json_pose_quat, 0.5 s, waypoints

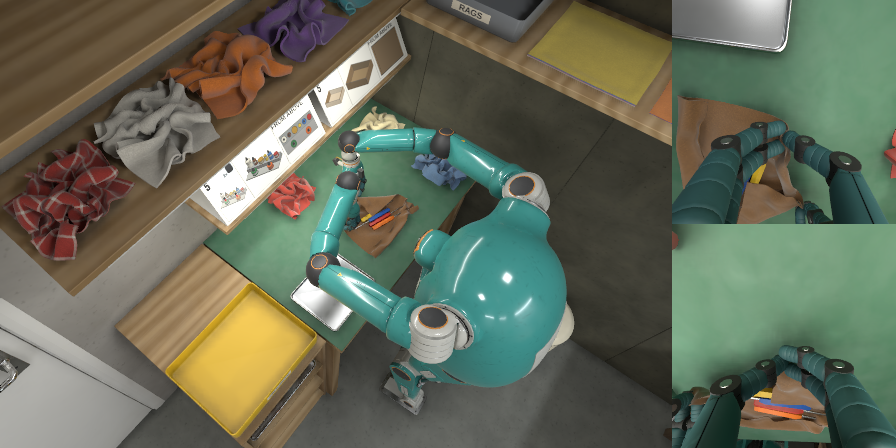R 523 -164 37, -21 6 -98, -1 -100 -6, 0, tips 0 -4 143, 12 3 144, -12 8 146. L 469 -37 51, 0 0 -100, 100 7 0, 0, tips 0 7 143, 12 -6 145, -12 -6 145. Base. Camera 11 637 1422, 30 -41 -86, -79 -61 1
{"right": {"position": [0.523, -0.164, 0.037], "rotation": [0.031, -0.994, 0.003, 0.104], "gripper": 0.000, "thumb": [0.000, -0.004, 0.143], "index": [0.012, 0.003, 0.144], "middle": [-0.012, 0.008, 0.146]}, "left": {"position": [0.469, -0.037, 0.051], "rotation": [0.001, -0.682, -0.732, 0.001], "gripper": 0.000, "thumb": [0.000, 0.007, 0.143], "index": [0.012, -0.006, 0.145], "middle": [-0.012, -0.006, 0.145]}, "base": [0.000, 0.000, 0.000]}

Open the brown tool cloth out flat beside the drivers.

{"right": {"rotation": [0.032, -0.993, 0.004, 0.109], "thumb": [0.000, 0.006, 0.138], "index": [0.012, -0.003, 0.142], "middle": [-0.012, -0.003, 0.141]}, "left": {"position": [0.481, -0.032, 0.053], "rotation": [0.001, -0.738, -0.675, 0.001], "thumb": [0.000, -0.004, 0.138], "index": [0.012, 0.003, 0.141], "middle": [-0.012, 0.003, 0.141]}}
